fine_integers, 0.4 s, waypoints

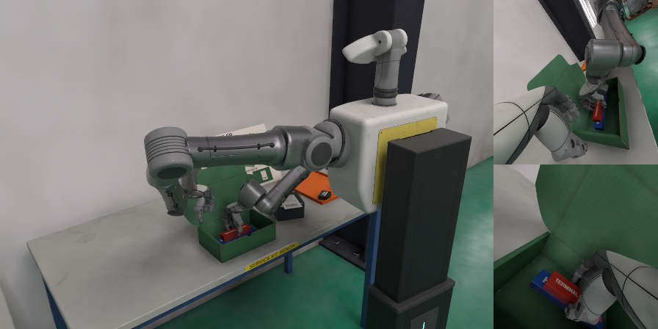R 510 275 844, 0 0 -100, 99 13 0, 40, tips 14 23 134, 25 79 135, 7 79 135, -12 79 132. L 437 417 995, 10 -10 -99, -69 71 -14, 44, tips 14 -21 134, 25 -81 135, 6 -81 135, -11 -82 131. Base. Camera -792 882 1726, 82 -42 -39, -47 -88 -3
50982,27455,84434,20652,23643,-12,3955,1401,2286,13418,2479,7853,13542,660,7868,13500,-1163,7948,13177,43682,41740,99507,-11675,28512,-1986,4409,1367,-2063,13393,2474,-8098,13503,623,-8086,13537,-1117,-8166,13122,0,0,0

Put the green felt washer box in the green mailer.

50643,26710,88562,20657,23654,-8,3951,1387,2299,13417,2474,7831,13546,656,7802,13506,-1159,7954,13173,43685,41731,99508,-11672,28508,-1978,4421,1362,-2047,13393,2472,-8103,13501,621,-8062,13534,-1114,-8123,13119,3,-16,-1
